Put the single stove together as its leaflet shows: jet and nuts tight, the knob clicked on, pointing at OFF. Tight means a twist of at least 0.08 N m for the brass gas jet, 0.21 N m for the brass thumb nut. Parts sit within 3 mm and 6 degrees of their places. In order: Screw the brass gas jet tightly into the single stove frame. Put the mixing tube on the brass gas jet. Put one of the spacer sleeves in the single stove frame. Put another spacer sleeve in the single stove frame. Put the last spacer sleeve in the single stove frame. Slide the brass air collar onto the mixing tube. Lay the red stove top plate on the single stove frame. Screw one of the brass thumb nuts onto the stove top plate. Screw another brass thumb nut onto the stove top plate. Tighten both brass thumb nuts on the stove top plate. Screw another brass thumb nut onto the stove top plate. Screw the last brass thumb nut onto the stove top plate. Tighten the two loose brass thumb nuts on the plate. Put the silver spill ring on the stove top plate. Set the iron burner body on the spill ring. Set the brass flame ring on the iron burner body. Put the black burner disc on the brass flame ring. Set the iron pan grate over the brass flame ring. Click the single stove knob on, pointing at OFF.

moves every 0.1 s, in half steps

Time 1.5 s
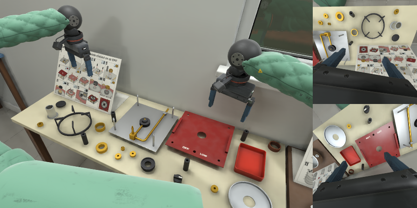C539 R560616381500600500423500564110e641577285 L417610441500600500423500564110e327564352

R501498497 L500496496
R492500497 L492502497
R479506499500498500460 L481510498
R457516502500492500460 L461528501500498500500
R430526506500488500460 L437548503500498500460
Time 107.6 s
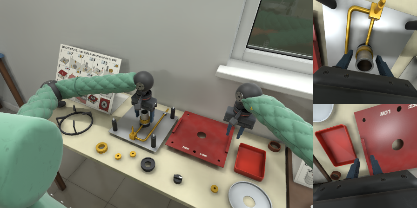C539 R581659393500600500411500545032e613603271 L484669428500600501411499546068e366646453

Le494452507
Le496454506
L499498498e498454505
Le500456504
Le500450504
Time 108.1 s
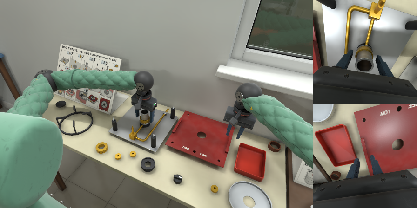C539 R581660393500600500411500545032e613603271 L484669428500600501411499546068e363632454

Le497452504
Le499458503
Le505454502
Re498508510 Le505456502
Le503456501
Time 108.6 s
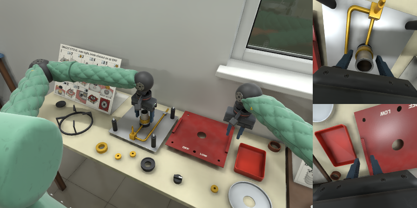C539 R581660393500600500411500545032e613603271 L484669428500600501411500546068e361619455

Le504456500
Le506452499
Le513458499
Le508454498
Le510456498
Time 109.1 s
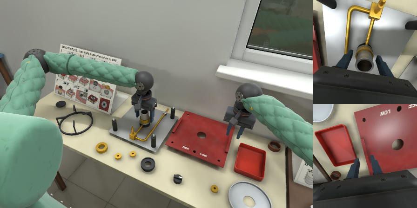C539 R581659393500600500411500545032e613602271 L484669428500600501411500546068e361606454

Le514452496
Le515452495
Le517452494
Le519452493
hold
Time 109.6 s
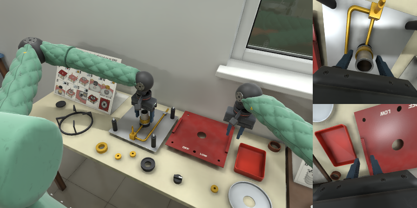C539 R581660393500600500411500545032e613602271 L484669428500600501411500546068e362592452

Le509490500
hold
hold
L499484498
L501464497
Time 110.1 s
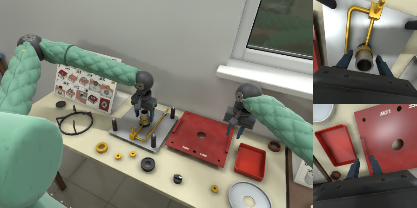C539 R581660393500600500411500545032e613603271 L484668428500600501411500546068e362590451

L511434495
L525414493e527464496
L558418488e568456499
L593436481500500500464e605458502
L615468477
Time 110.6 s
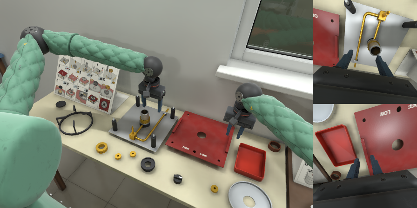C539 R581659393500600500411500545032e613602270 L496650426500600501411500546065e374580451

L618492478498498501500
L609510478e626502501
L588522481e605508497
L564534486e581518499
L538542491e554528503
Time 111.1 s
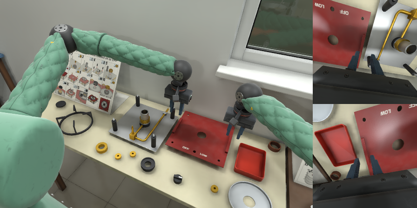C539 R581660393500600500411500545032e613602271 L523654421499600500411499545032e401578450

L514534498e530524503
L502524499
hold
hold
hold
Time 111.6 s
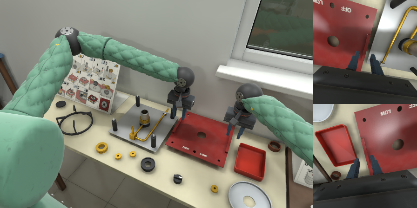C539 R581660393500600500411500545032e613602270 L525660421500600500411500545032e404581451

L497498499
hold
R496498502 L496500502
hold
L496498500
R497496499
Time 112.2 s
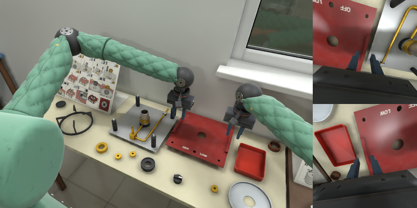C539 R581660393500600500411500545032e613603271 L525660421500600500411500545032e404581451

hold
R497498499
R497506499 L498506501
R497516499 L498518501
R496534500 L497534499
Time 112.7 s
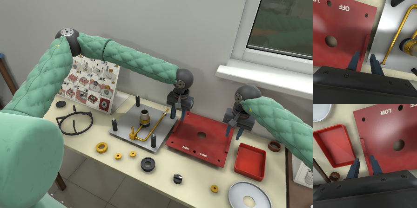C539 R580662393500600500411500545032e613603271 L525662422500600500411500545032e404582451

R496548500 L497546499
R496550500 L497548499e516528506
R496540500 L497542499e515524504
R497526499 L497526499e512518503
R497514499 L497516499
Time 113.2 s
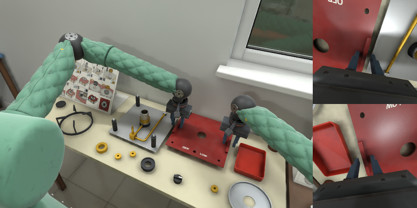C539 R580674394500600500411500545032e614609272 L524674422500600500411500545032e406587452

R497504499 L499504498
R497500499
hold
R499496498500500500468 L498496501500500500468
hold
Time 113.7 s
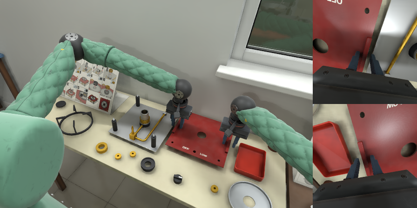C539 R580674394500600500411500545026e614609272 L524674422500600500411500545020e406587452

hold
hold
L497498499
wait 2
R498488501 L497488499
R498476501 L497476499
R499452498 L497454499
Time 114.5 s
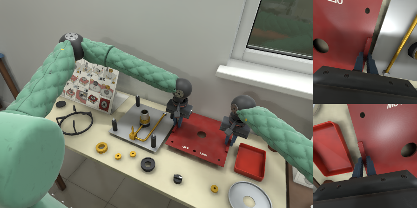C539 R580673394499600500411499545011e614609272 L525673422499600500410500545012e405587452

R496432497 L497434499
R489418501 L489420501e489472494
R478420506 L478420506e482474495
R459428512 L458430513e462482498
R438444518 L438444518e441490501
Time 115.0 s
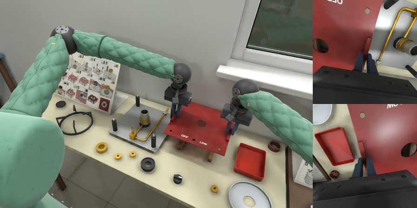C539 R575655395500600500411500545012e612601274 L520655423500600500411500545012e398579451

R421466524 L421468524e429504504
R414482525 L413482527e418510505
R411492526 L411494526e418518503
R410496525500500500500 L411494526e419520501
R410496525 L411494526e420522498
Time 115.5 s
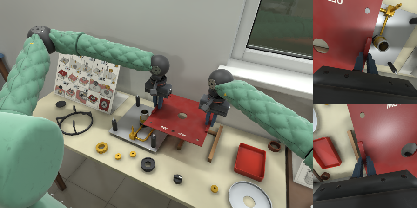C539 R553651402500600500411500546012e608597288 L498651430500600500411500545012e374581451

R414496523 L414494525e420522495
R412496524 L412496524e417526492
R410496525 L413494525500500500500e417526488
R412496524 L413494525e420526485
R415496522 L416496524e423528483
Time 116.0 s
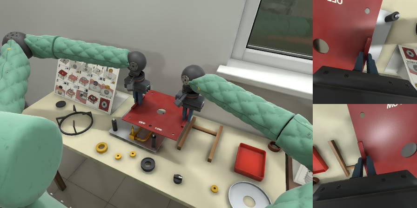C539 R532651408500600500411500546012e600595304 L477651436500600500411500546012e349586447

R423498520 L423496520e430526482
R435500517 L435498517
R449504513 L449502513
R462506509 L462506509
R478508504 L478506504
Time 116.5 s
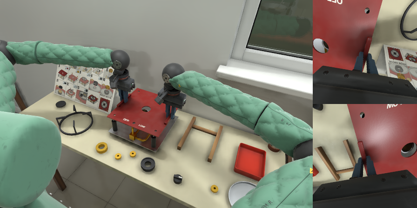C539 R513652413500600499411500546011e594594316 L458652442501600500411501546012e332593442

R489508501 L489504501
R496502497 L497500499
hold
hold
hold
hold
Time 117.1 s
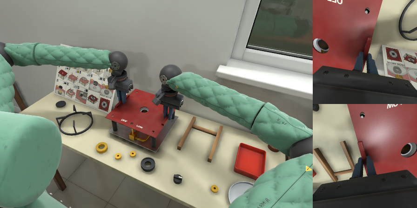C539 R512654414500600500411500546011e593595317 L457654442500600500411500546012e330594442

hold
R501498497 L501496497
R503502496e496502506 L502500495
R503506496 L502504495
R501506497 L503506496
R501506497 L501506497
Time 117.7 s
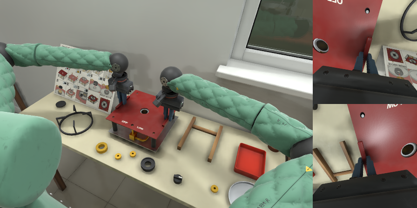C539 R512656414500600500411500546011e593595317 L457656442500600500411500546012e331595442

R499506498 L501506497
R499506498 L501506497
R498506496 L501506497
R498506496 L500506496
R499506498 L500506496
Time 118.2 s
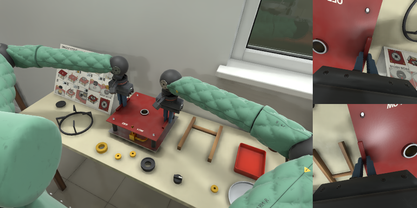C539 R512659414500600500411500546011e593597317 L457659442500600500411500546012e331596442

R499506498 L501504497
R499506498 L501504497
R501506497 L501504497
R501502497 L501502497
R501496497 L501494497
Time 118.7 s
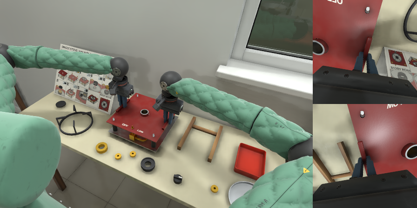C539 R512661414500600500411500546011e593598317 L457661442500600500411500546012e331596443

hold
hold
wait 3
R498498496500500500520 L499496498500500500520
L499498498
hold
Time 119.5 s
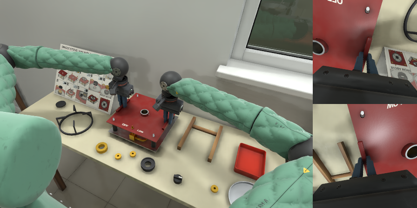C539 R512661414500600500411500546015e593598317 L457661442500600500411500546018e331597443

hold
hold
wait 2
L500496496
R503496496 L502494495
L504494494
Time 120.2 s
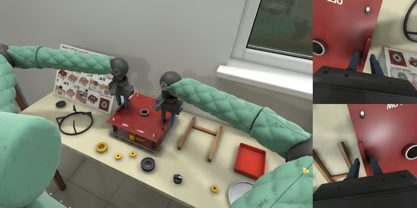C539 R512661413500600500411500545031e594598317 L457661442500600500411500546032e331597443

L503496496
hold
hold
R500482496 L501482497
R503466492 L501468493
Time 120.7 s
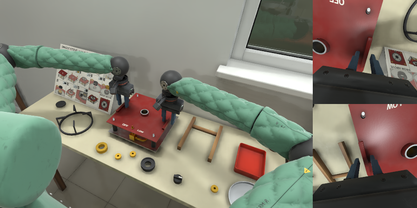C539 R512659413500600500411500545031e594598317 L457659442500600500411500546032e331596443

R521458464 L508460465
R538462431502500499514 L516460435500500500514
R557472405 L527474406e544474513
R564486391 L531492386e556470516
R567496385498500501500e549508387 L532504379e568474519
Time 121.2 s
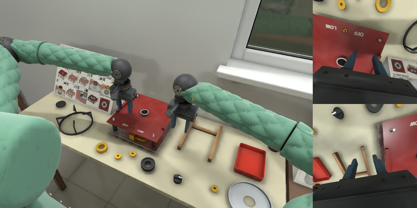C539 R525652392500600501411500545045e604595297 L463653420500600501411500546046e339590445

R566498387e542510383 L530506380e576476520
R565498388e538512378 L529506383e582472519
R565498388e534516374 L530504384e590470518
R566500385e527520368 L529506392e594474516
R566502385e520524365 L526512404e590480513
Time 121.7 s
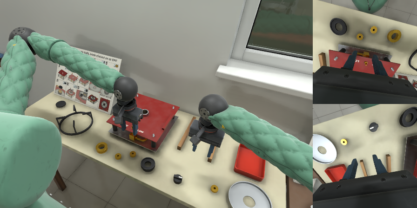C539 R543653362500600501411500545045e614597262 L471655391500600501411500545046e360581449

R560510397e511524378 L516522431
R552520414 L510530456
R538530436 L504528476
R524538456 L501520493
R510532478 L497510499
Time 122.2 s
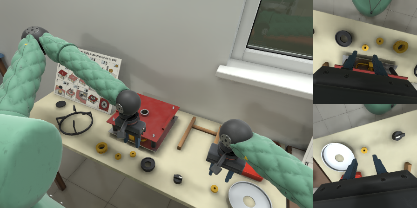C539 R554660344500600500411500545045e616604235 L474662382500600500411500545046e371581451

R503520492
R497508499
R497502499
hold
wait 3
R496496502 L498498501
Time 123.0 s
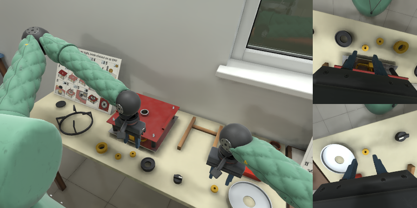C539 R555663344500600500411500545045e616606234 L474662382500600500411500546046e372582451

L496498502
R496498502
hold
hold
hold
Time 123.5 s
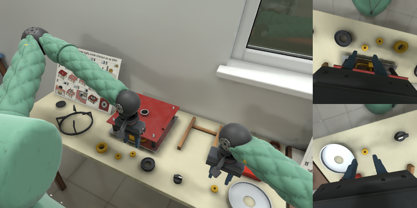C539 R554663344500600500411500545045e616606235 L473662383500600500411500546046e371582451

R497508499
R497524499
R498548501e502518510
R498564501500502500500
R499562498
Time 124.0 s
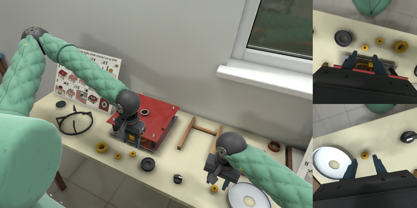C539 R554674344500600500411500546045e616610235 L473662383500600500411500546046e371582451

R499550498
R497534499
R497520499
R497508499
hold
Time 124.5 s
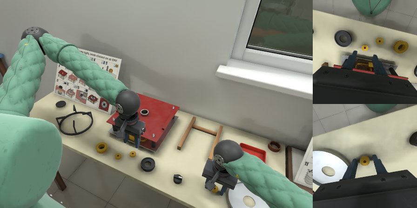C539 R554681344500600500411500546045e617614236 L473662383500600500411500546046e371582451

hold
R500496500502500499477
hold
hold
hold
R497498499
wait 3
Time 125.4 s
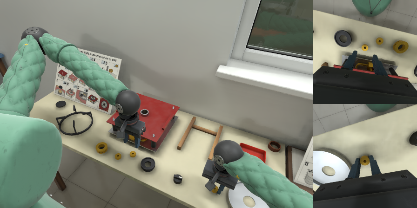C539 R554681344500600500411500546027e616614235 L473662383500600500411500546046e371582451

R498484501
R496468506
R487452528500498500500e500474542
R477444555500494500500
R470446582500488500500
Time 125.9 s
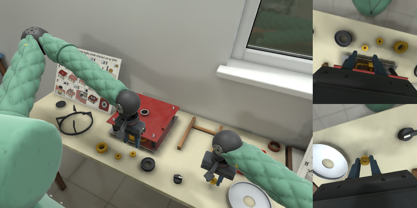C539 R552673350500600501410500544027e616609243 L473662382500600500411500545046e371582451

R463456601500484500500
R459464610500482500500e487480632
R459470610500482500500e480482631
R459472610502484499500e473486627
R460474607502484499500e470492620
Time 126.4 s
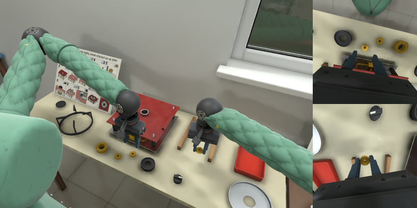C539 R542664379500600499405500530027e612603275 L473662383500600500411500546046e371582451

R459472610502484499500e465492618 L499498498
R461474609502484499500e460494614
R460474612502484499500e455494612
R461474609502484499500
R461474609502484499500
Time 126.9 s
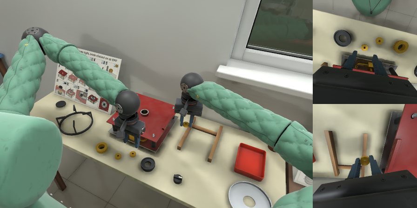C539 R530657409500600499401500515027e601600305 L473663383500600500411500546046e371582451

R463474606503484501500
R466478598503484501500
R472484582502486499500
R478488566502490499500e455500563
R482494551502494499500
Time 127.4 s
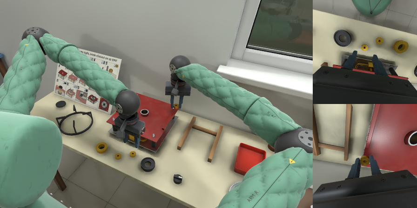C539 R522653434500600500400500502027e587598326 L473663383500600500411500546046e371582451

R488500532502496499500
R494506516
R498502505
hold
hold
hold
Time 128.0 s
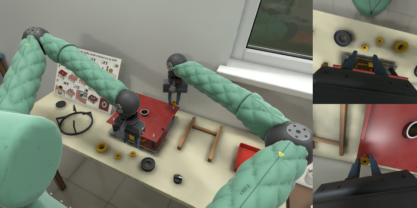C539 R520654439500600500400500501027e584599330 L473663383500600500411500546046e371581451

hold
hold
R503498496
R504498494
R502496495
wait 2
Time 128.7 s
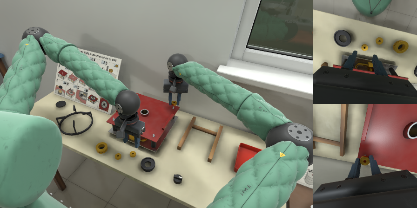C539 R520654439500600500400500501027e584599330 L473663383500600500411500546046e371581451

hold
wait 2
R499498498
R499502498
R497506499
R497508499
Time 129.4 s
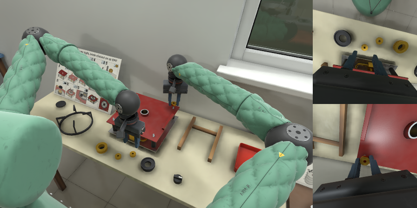C539 R520655439500600500400500501027e584599330 L473663383500600500411500546046e371581451

R499508498
R501508497
R501508497
R499508498
R499508498
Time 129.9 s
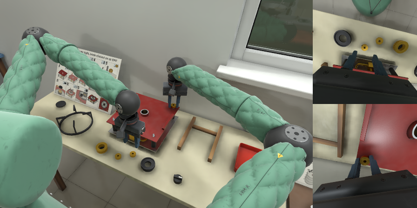C539 R520658439500600500400500501027e584601330 L473663383500600500411500546046e371581451

R499508498
R499504498501500502500
R499500498
hold
hold
R499500498500514500490 L501510497
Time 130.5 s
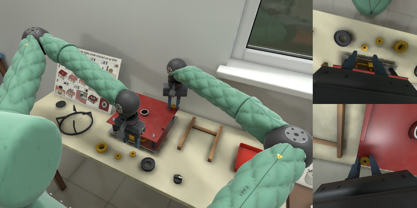C539 R520659439500600500400500501027e584602330 L473663383500600500411500546046e371582451

R499500498500532500500 L501526497
R499500498501562502500 L501546497
R499500498501588502500e494498505 L501562497e520534510
R499500498500602500500 L501562497
R499500498500604500500 L501550497
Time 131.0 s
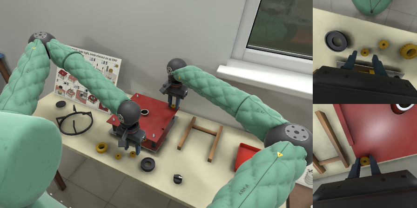C539 R520659439500600500418500558026e584600330 L474676383500600500411500546046e375588453

R499500498501606502500 L501536497
R499500498501606502500e495496504 L501520497500500500477
R499500498500606500500 L499508498
R499500498500600500500
R499500498500562500500
